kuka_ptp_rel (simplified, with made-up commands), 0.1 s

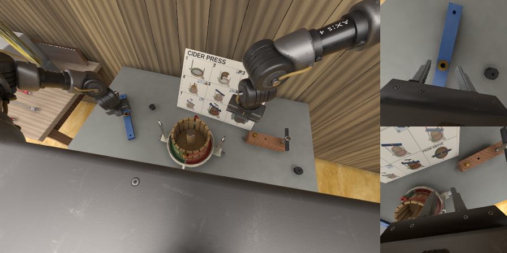R joints 106 11 -119 125 -67 -10 39, 433 -132 993, 17 -7 -98, -31 -95 1, 35. L joints 78 54 -123 99 -42 -30 -21, 488 444 812, 28 16 -95, 49 -87 0, 60. Torso joints 820. Base. Camera 113 10 1496, 45 8 -89, 17 -99 0

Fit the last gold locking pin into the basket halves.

R: PTP_REL {A1 -1.68, A2 3.61, A3 -0.61, A4 -0.28, A5 -0.40, A6 -2.46, A7 -2.52}
L: PTP_REL {A1 0.12, A2 -0.02, A3 0.03, A4 0.12, A5 -0.22, A6 -0.04, A7 0.15}
